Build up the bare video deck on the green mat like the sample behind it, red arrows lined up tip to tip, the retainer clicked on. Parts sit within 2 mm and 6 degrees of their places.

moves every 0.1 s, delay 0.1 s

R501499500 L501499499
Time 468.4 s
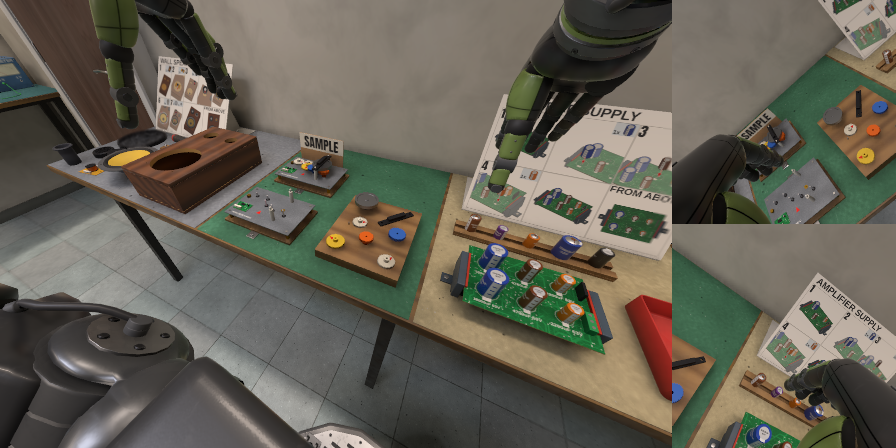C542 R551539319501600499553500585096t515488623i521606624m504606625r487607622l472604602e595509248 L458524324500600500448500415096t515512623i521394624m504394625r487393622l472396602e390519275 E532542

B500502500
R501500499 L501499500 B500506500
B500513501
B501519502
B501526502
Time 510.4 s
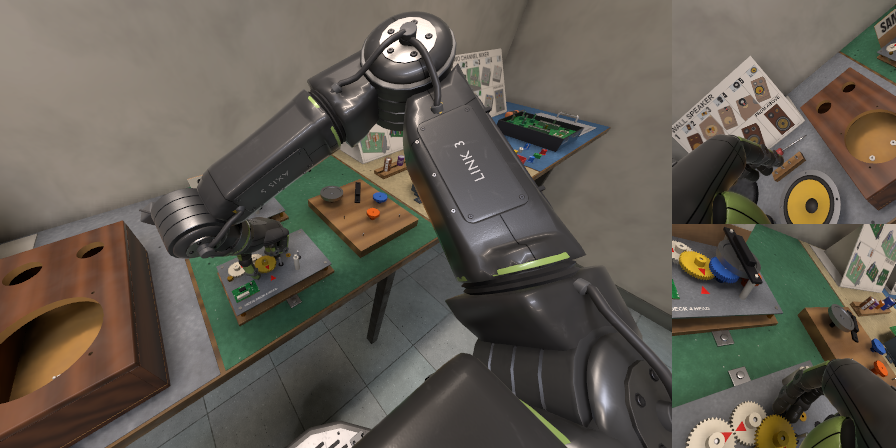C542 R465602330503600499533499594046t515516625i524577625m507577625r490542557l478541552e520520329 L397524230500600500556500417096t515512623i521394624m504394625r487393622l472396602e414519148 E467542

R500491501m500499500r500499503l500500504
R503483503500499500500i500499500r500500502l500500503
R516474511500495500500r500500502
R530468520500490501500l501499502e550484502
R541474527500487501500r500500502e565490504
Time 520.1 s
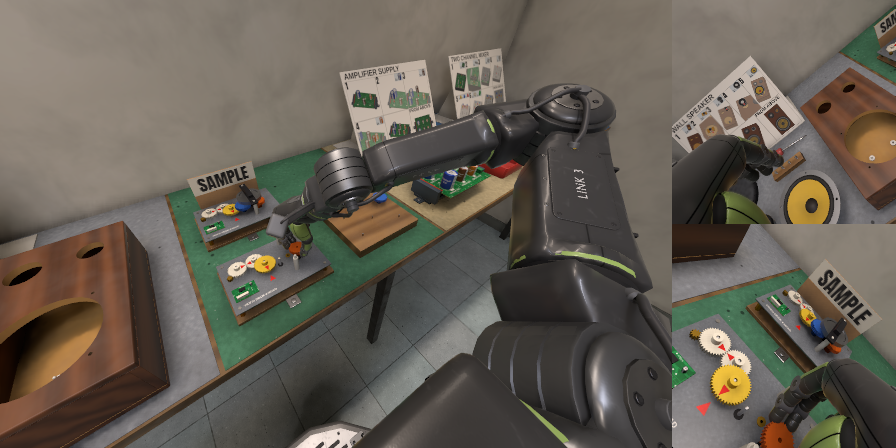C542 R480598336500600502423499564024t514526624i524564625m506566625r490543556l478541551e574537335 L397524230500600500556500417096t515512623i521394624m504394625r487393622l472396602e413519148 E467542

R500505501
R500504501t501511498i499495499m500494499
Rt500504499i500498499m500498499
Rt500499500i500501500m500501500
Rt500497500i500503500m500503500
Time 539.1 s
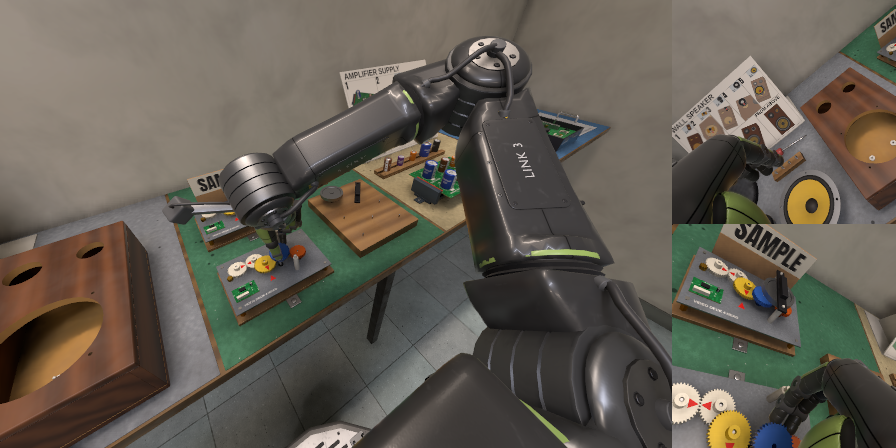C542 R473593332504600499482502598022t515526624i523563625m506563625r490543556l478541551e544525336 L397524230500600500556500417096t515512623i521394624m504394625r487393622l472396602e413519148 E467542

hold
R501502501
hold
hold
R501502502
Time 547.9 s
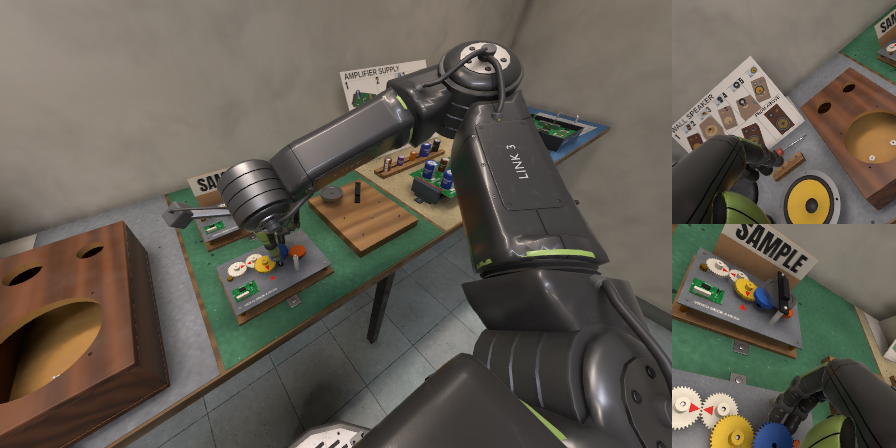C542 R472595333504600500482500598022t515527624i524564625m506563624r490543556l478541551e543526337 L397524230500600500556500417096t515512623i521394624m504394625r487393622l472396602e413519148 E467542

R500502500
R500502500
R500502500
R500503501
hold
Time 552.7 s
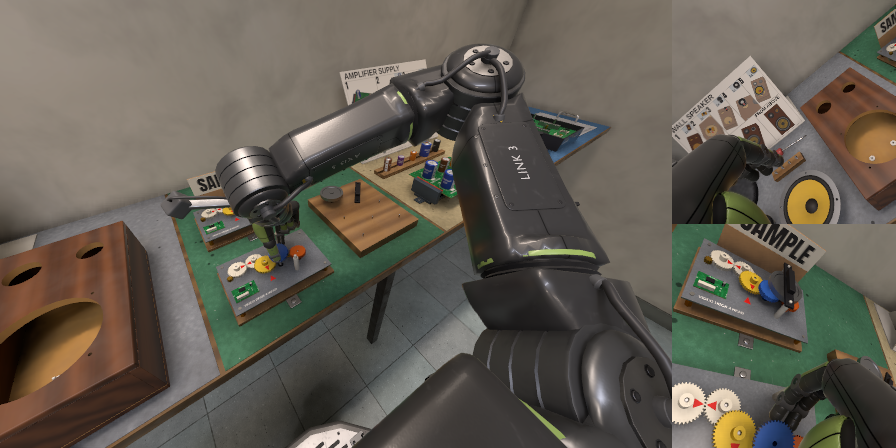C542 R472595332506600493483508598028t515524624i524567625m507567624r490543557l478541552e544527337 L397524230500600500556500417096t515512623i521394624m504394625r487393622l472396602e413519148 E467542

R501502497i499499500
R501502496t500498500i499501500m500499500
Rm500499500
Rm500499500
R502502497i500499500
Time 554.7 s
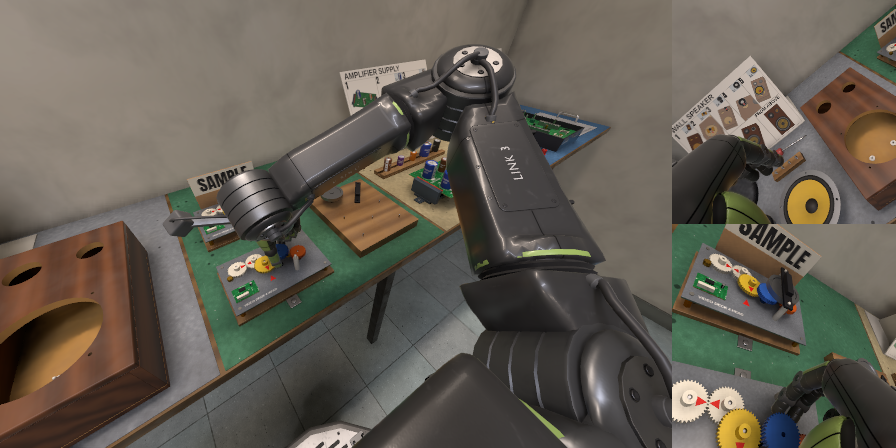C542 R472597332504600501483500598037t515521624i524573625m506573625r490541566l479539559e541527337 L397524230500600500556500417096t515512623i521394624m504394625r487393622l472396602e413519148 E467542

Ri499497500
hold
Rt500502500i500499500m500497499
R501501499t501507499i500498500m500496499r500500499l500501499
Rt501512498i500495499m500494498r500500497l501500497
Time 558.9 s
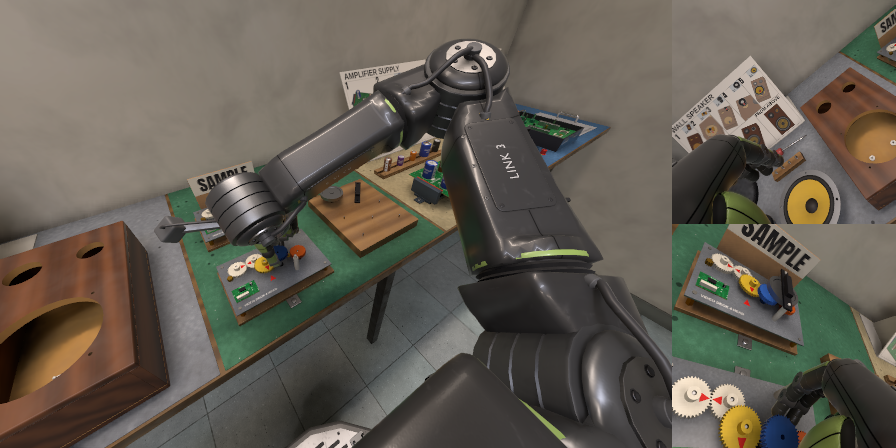C542 R472596330508600503482498598030t515525624i524570625m506571625r489543556l478542551e538526336 L397524230500600500556500417096t515512623i521394624m504394625r487393622l472396602e413519148 E467542

hold
R501503501
R501507501
R501508501
R500507500
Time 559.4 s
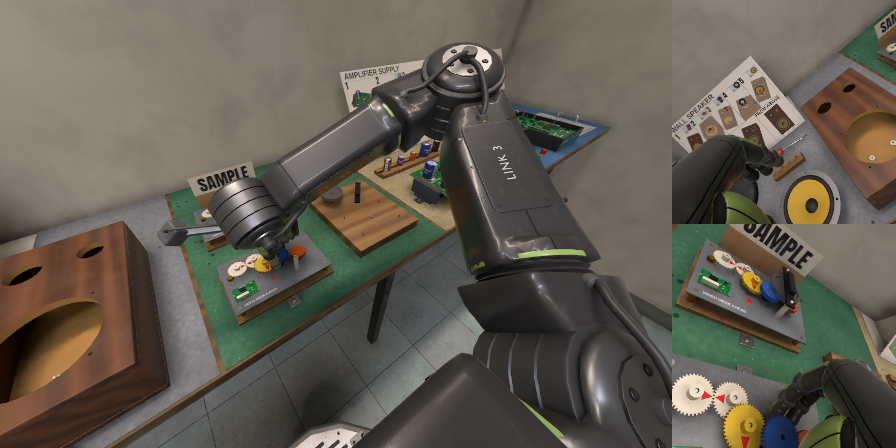C542 R472599331508600503482498598030t515525624i524570625m506571625r489543556l478542551e538527337 L397524230500600500556500417096t515512623i521394624m504394625r487393622l472396602e413519148 E467542

R500505500
R501503501t501507499i500498500m500495499
Rt501502500i500499500m500498500
Rt500499500i500501500m500501500
R500500500t500497500i500503500m500503500
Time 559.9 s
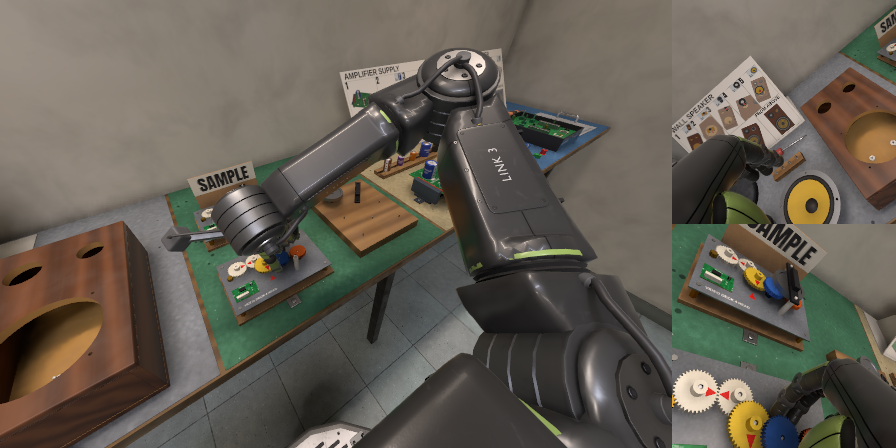C542 R472600331508600503482498598032t515524624i524571626m506572625r489543556l478542551e537528337 L397524230500600500556500417096t515512623i521394624m504394625r487393622l472396602e413519148 E467542

Rt500496500i500505500m500505500
hold
Rt500497500m500501500r500498502l500499502
Rr500499504l501497503
R501498501t500494500i500504500m500503500r501497504l501498505
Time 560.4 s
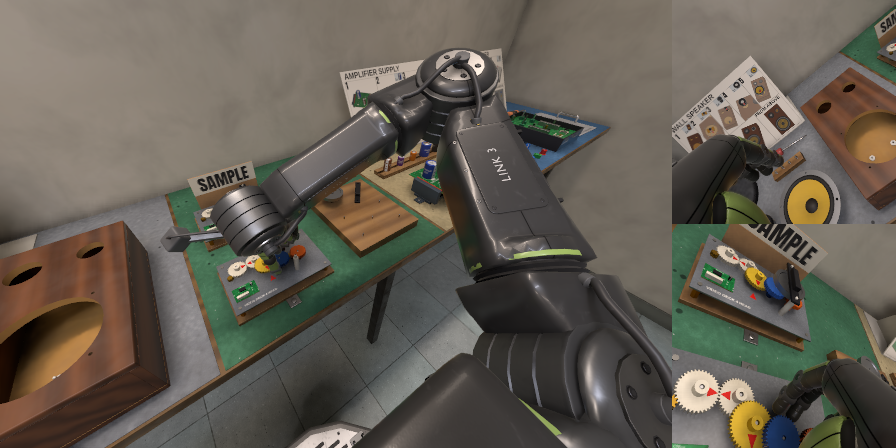C542 R471600330508600503482498598041t515520624i524576626m507576625r490542558l478540553e537528337 L397524230500600500556500417096t515512623i521394624m504394625r487393622l472396602e413519148 E467542

R501491501t500482500i500516500m500516500r500499505l501499503
R502482502r500500504l500500502
R504466507500504500500r500500504l500500502e512482492
R508454515500509501500r500500502e516478489
R513458526500516501500r500500502l501500502
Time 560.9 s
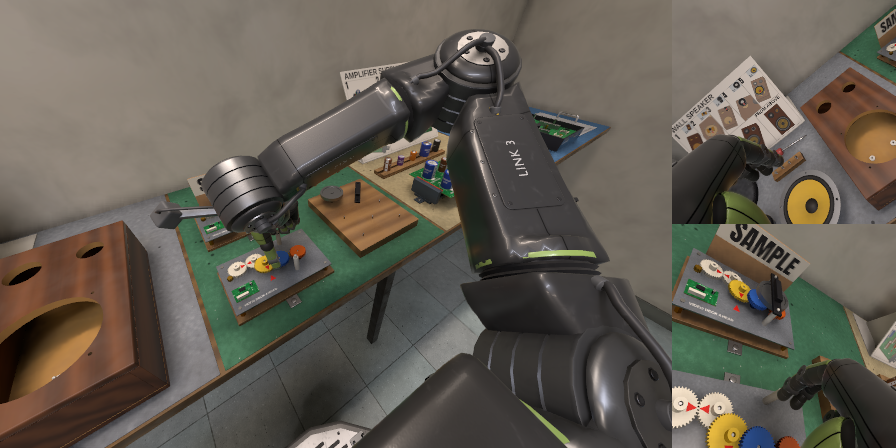C542 R473586334507600503489498599074t515502624i524591626m507592625r490540564l478539557e543521334 L397524230500600500556500417096t515512623i521394624m504394625r487393622l472396602e414519148 E467542

R517470535500521501500r500500502
R519483541500524501500l500500502
R520493543500525501500l500500501
R520500543500526502500
R520504542500526502500
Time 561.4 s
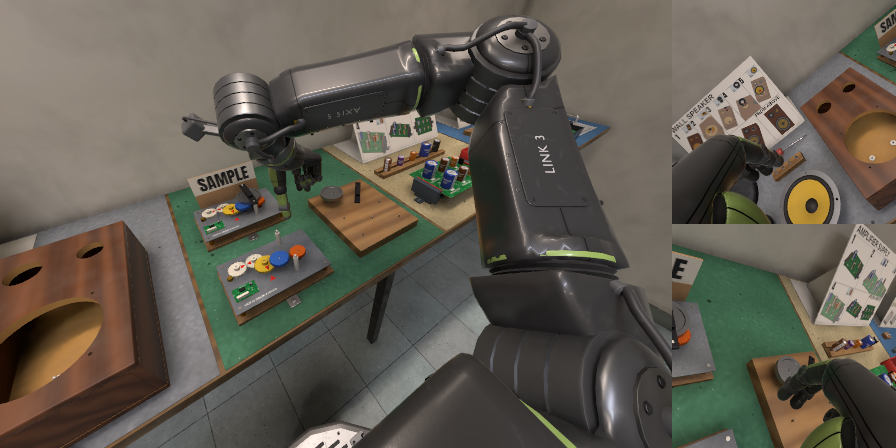C542 R483578355505600499534499594075t515502624i524591626m507592625r490540566l478539559e548521334 L397524230500600500556500417096t515512623i521394624m504394625r487393622l472396602e413519148 E467542

R520508541501526501500
R520511541501526501500
R520514541501525501500
R519517540501524501500
R517518535501521501500
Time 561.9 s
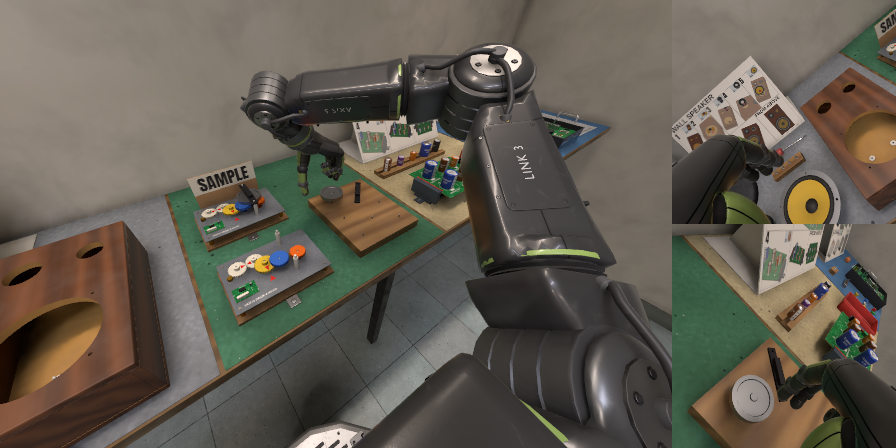C542 R494585378502600498574499567075t515502624i524591626m507592625r490540566l478539559e546528338 L397524230500600500556500417096t515512623i521394624m504394625r487393622l472396602e413519148 E467542

R514517529502518501500
R510514520502512501500
R505510511501506500500
R502505504500503500500
hold
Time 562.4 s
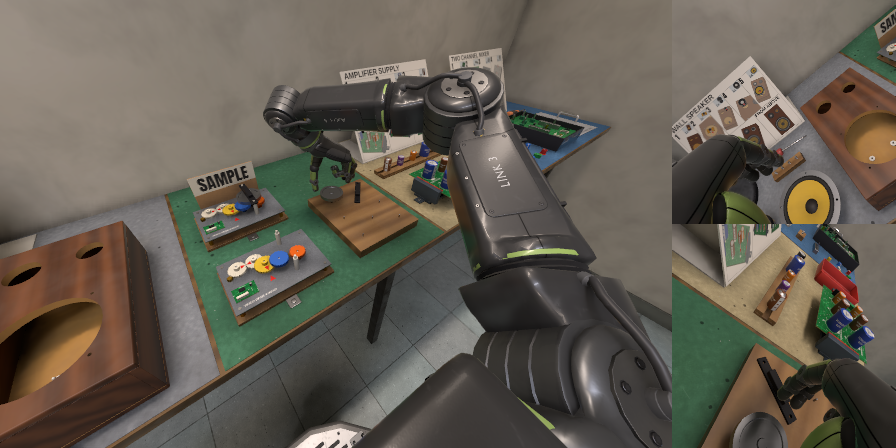C542 R498592387501600499586499551075t515502624i524591626m507592625r490540566l478539559e543534340 L397524230500600500556500417096t515512623i521394624m504394625r487393622l472396602e413519148 E467542

hold
hold
hold
R501506500501500500500e500500500
R501512500e500501500
R501513500
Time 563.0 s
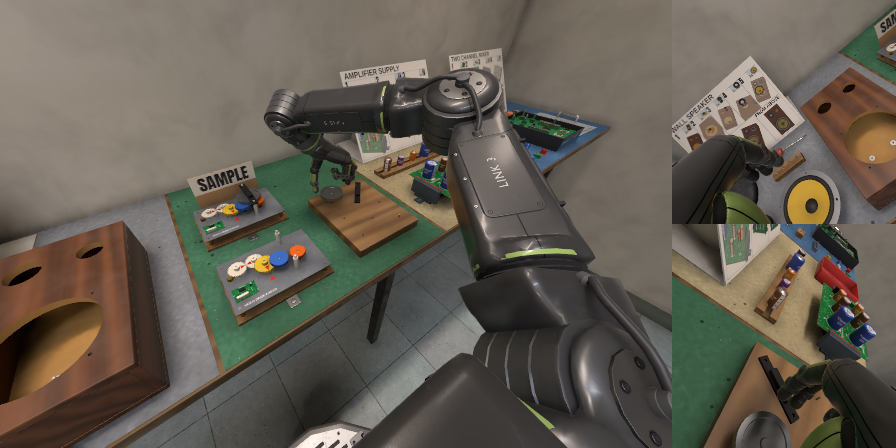C542 R498594387501600500586499550075t515502624i524591626m507592625r490540566l478539559e543534340 L397524230500600500556500417096t515512623i521394624m504394625r487393622l472396602e413519148 E467542

R500512500
R501509500
R501505500
hold
hold
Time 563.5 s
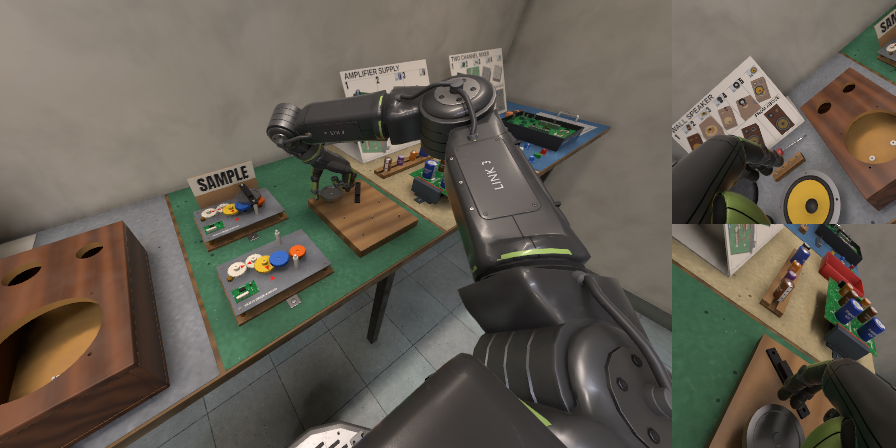C542 R498598387501600500586499550075t515502624i524591626m507592625r490540566l478539559e542535340 L397524230500600500556500417096t515512623i521394624m504394625r487393622l472396602e413519148 E467542

Rt500506500i500496500m500495500
hold
Rt500506500i500496500m500495500
Rt500505500i500496500m500495500
Rt500505500i500496500m500495500
Rt500505500i500496500m500495500
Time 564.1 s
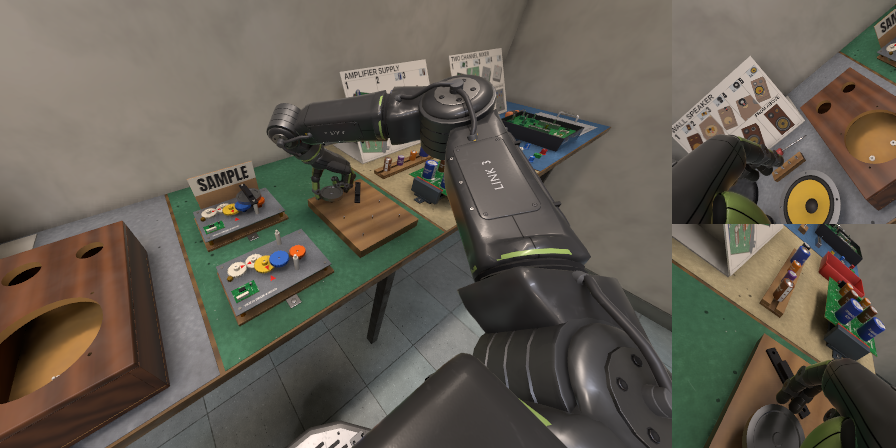C542 R498598387501600500586499550061t515509624i524586626m506585625r490540566l478539559e542535340 L397524230500600500556500417096t515512623i521394624m504394625r487393622l472396602e413519148 E467542

Rt500499500i500496500m500495500
Rt500499500i500496500m500500499
Rt500501500i499500500m500499500
Rt501511500i499498500m500497500r500500499
Rt501519499i499494500m500492499r500500497l501500497
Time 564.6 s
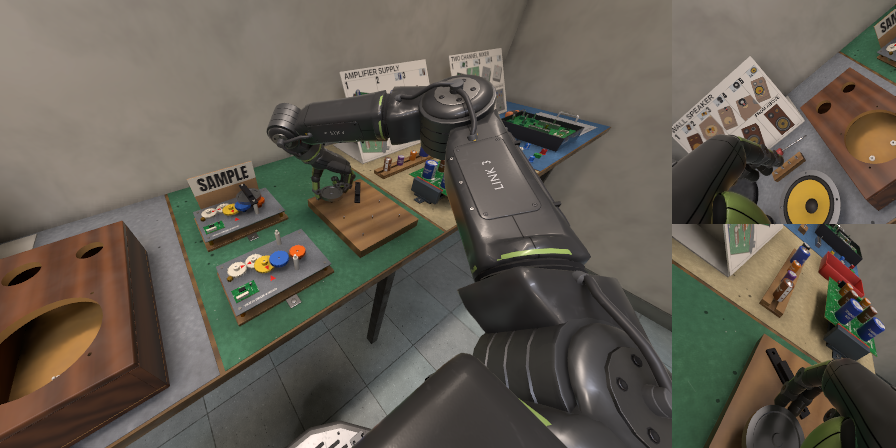C542 R498598387501600500586499550059t515509624i524582626m506583625r490540566l478539559e542535340 L397524230500600500556500417096t515512623i521394624m504394625r487393622l472396602e413519148 E467542

Rt501522497i500491499m500489498
Ri500490499r500500497
Rt501521497i499489499m500488497r500500497l501501497
hold
R500497500r500500497
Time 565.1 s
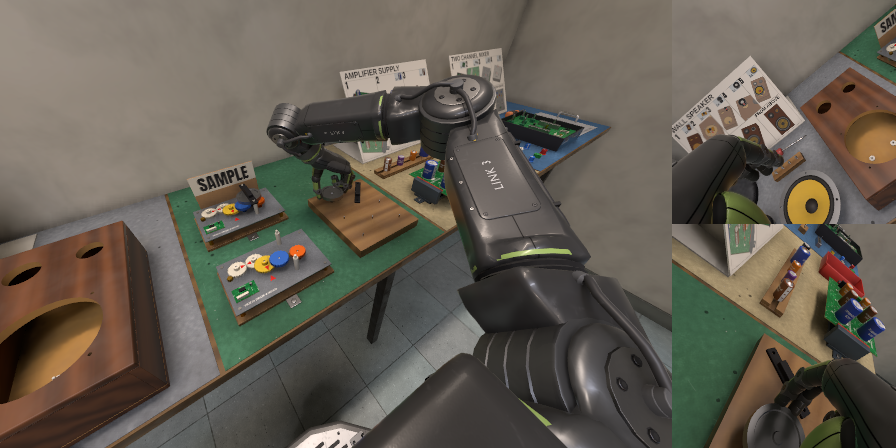C542 R498598387501600500586499550055t515512624i524582626m507582625r490540562l479540555e542535340 L397524230500600500556500417096t515512623i521394624m504394625r487393622l472396602e413519148 E467542

R500493500r500500497l500500498
R501487500
R501482500r500501497l500501498
R501478500
R500478499
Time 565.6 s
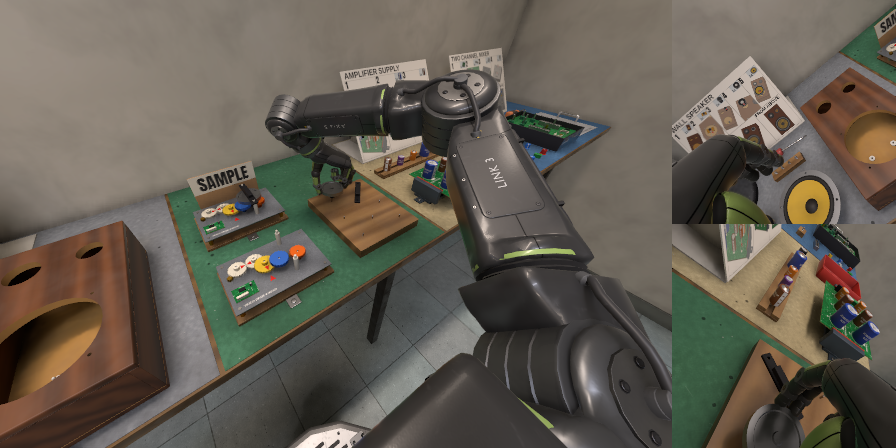C542 R498593387501600500586499550055t515512624i524582626m507582625r490541558l479540552e543533339 L397524230500600500556500417096t515512623i521394624m504394625r487393622l472396602e413519148 E467542

R500486499i499490499r499501499l500501499
hold
hold
R498495494r500502499
R494491485
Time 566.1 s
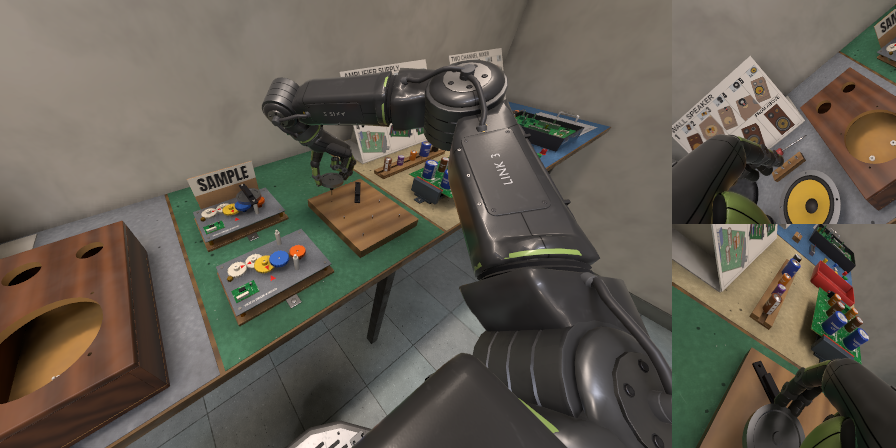C542 R498588387501600500586499550055t515512624i524582626m507582625r490542556l478542551e543531339 L397524230500600500556500417096t515512623i521394624m504394625r487393622l472396602e413519148 E467542

R486490468e496487495
R479492452e491480491
R476495446e486480490
R476499446500500500500e481480488
R476502446e478483488
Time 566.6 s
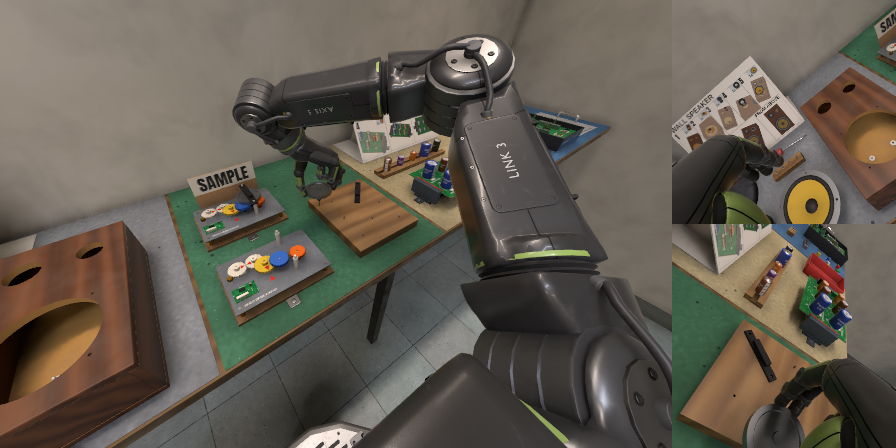C542 R488585365501600501586499551055t515512624i524582626m507582625r490543556l478542551e537521334 L397524230500600500556500417096t515512623i521394624m504394625r487393622l472396602e413519148 E467542

R477504447e474483486
R479506452e474485486
R482508460
R488509473
R495508486
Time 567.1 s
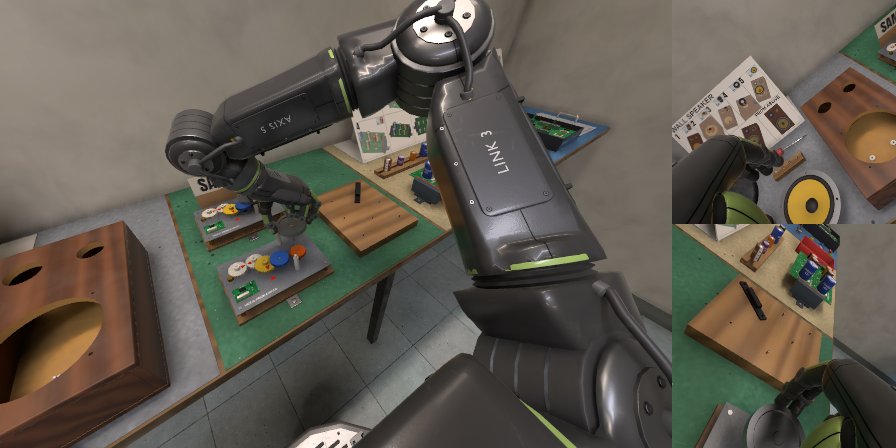C542 R476588340501600502586499551055t515512624i524582626m507582625r490543556l478542551e525516329 L397524230500600500556500417096t515512623i521394624m504394625r487393622l472396602e414519148 E467542

R499505495
hold
hold
hold
R500500500
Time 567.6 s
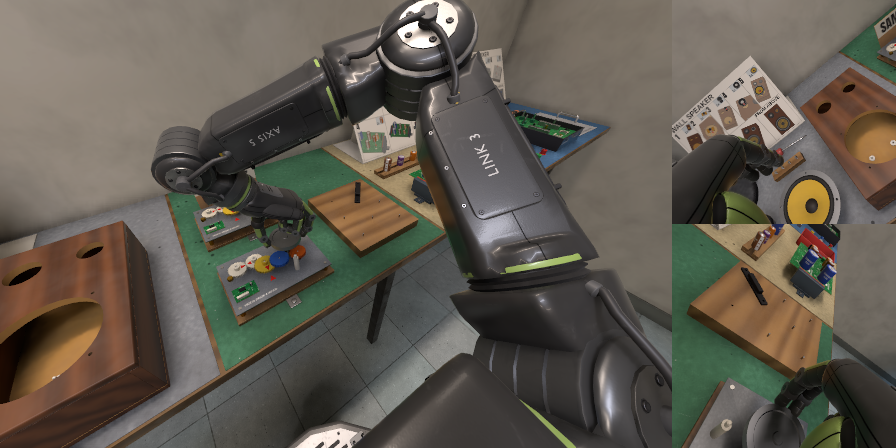C542 R475590337501600501586499551055t515512624i524582626m507582625r490543556l478542551e524517329 L397524230500600500556500417096t515512623i521394624m504394625r487393622l472396602e414519148 E467542

R500501501501500500500
R500501501
R501501500
R501502500
R501502501
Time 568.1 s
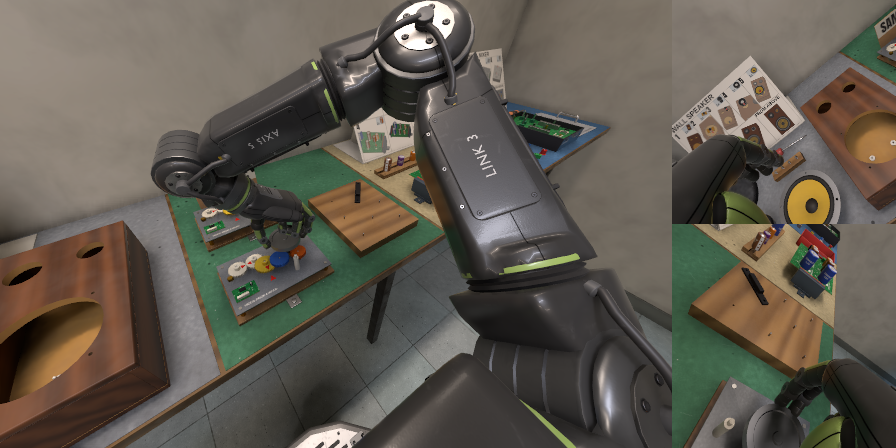C542 R475591337501600502586498550055t515512624i524582626m507582625r490543556l478542551e523517329 L397524230500600500556500417096t515512623i521394624m504394625r487393622l472396602e414519148 E467542

R501502501
R501502500
hold
hold
hold
R501502501
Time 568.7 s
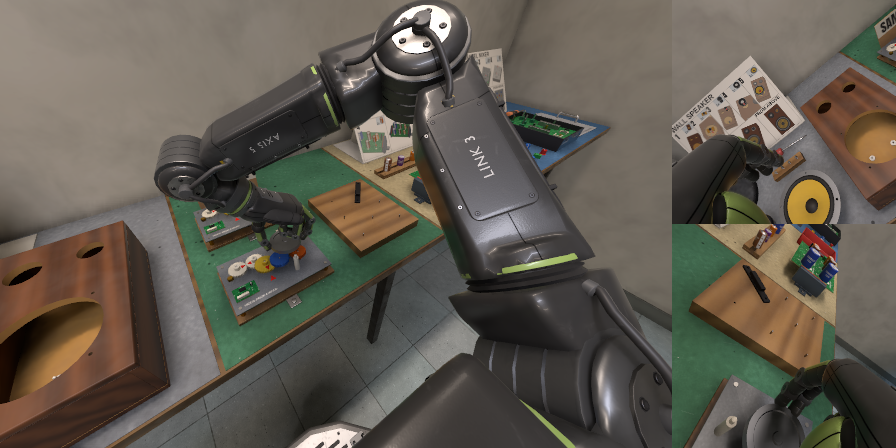C542 R475593337501600502586498551055t515512624i524582626m507582625r490543556l478542551e523518329 L397524230500600500556500417096t515512623i521394624m504394625r487393622l472396602e414519148 E467542

R501506501
R500508500
R500506500
R501504501
R501503500t500516498i500493499m499491498
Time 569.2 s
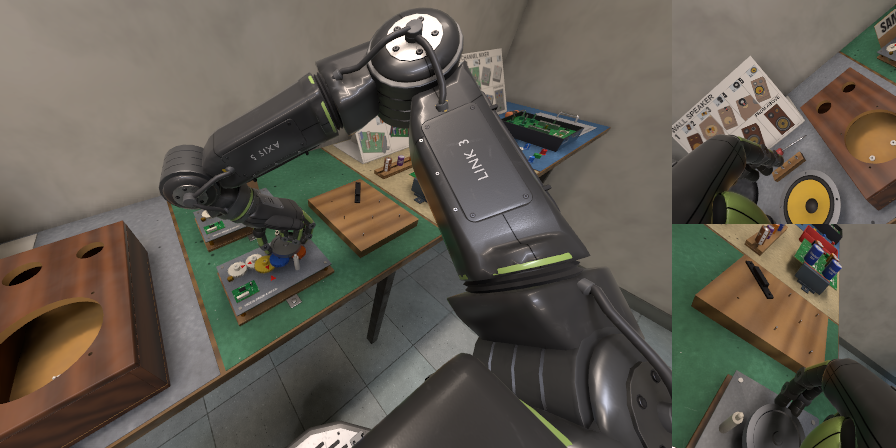C542 R475596337501600502586498551055t515512624i524582626m507582625r490543556l478542551e522520330 L397524230500600500556500417096t515512623i521394624m504394625r487393622l472396602e414519148 E467542

Rt500505500i500498500m500497500
Rt500499500i500501500m500501500
Rt500497500i500503500m500503500
Rt500495500i500505500m500505500
Rt500494500i500506500m500506500r500498503l500499504
Rt500496500i499504500m500504500r500499503l500499503
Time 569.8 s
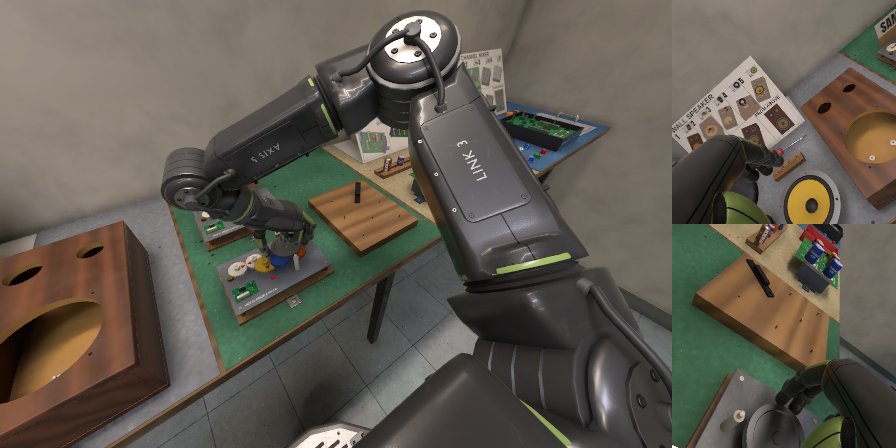C542 R475597337501600502586498551066t515506625i524587626m506587625r490543557l478541552e522520330 L397524230500600500556500417096t515512623i521394624m504394625r487393622l472396602e414519148 E467542

R501500501t500499500r500498506l501498506
R501499501t500506500i500495500m500494500r500498508l501498506
R502492502t500512500i500489500m500488500
R504485506500502501500t500511500i500489500m500488500
R515484521500506501500t500498500i500488500m500488500
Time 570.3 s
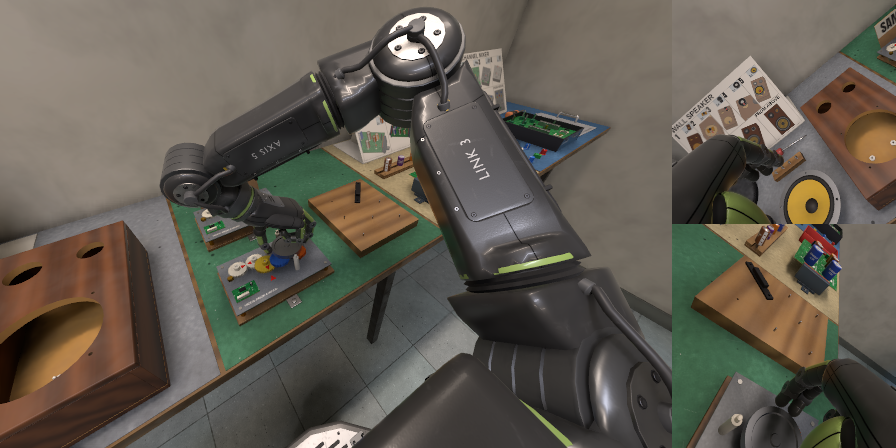C542 R476593339500600502587499549050t515514625i524579626m506579625r490540566l479539559e523519330 L397524230500600500556500417096t515512623i521394624m504394625r487393622l472396602e414519148 E467542

R527485537500510500500t500499500i500495500m500496500
R532489546499513500500t500508499i500497499m500497499r500500499l500501499e526501506
R533493548499514500500t500504500i500495500m500495500r500501500l500501500
R532495547500514500500t500511500r500501500
R532497547501513500500t500506499i500496499m500496499r500500499
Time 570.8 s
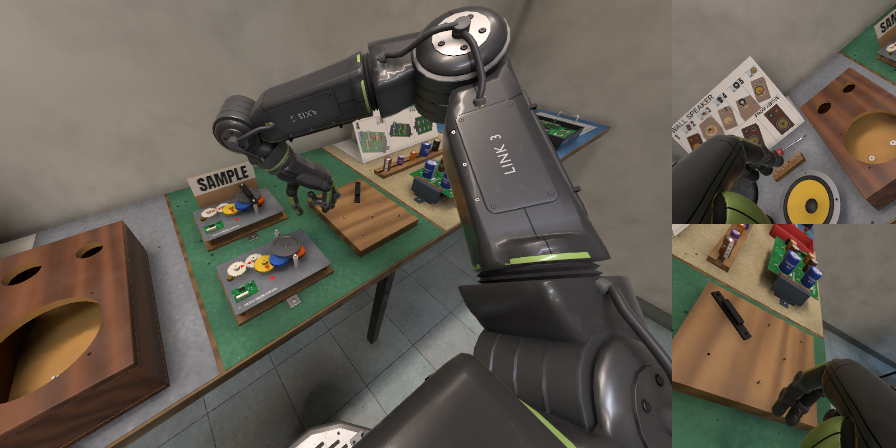C542 R492588362500600500596500528036t515518625i524570626m506569625r490541566l479540559e537520333 L397524230500600500556500417096t515512623i521394624m504394625r487393622l472396602e413519148 E467542

R532499546500513500500t500504500i500498500m500499500r500499500l500499500
R533501547500513500500t500502500i500498500m500499500
R533503547500513499500t501508498i500495499m500496499r500500499l500500499
R531505545500513499500t500502500i500499500m500499500r500501500l501500500
R528509541501512500500i500502500m500501500r500500501
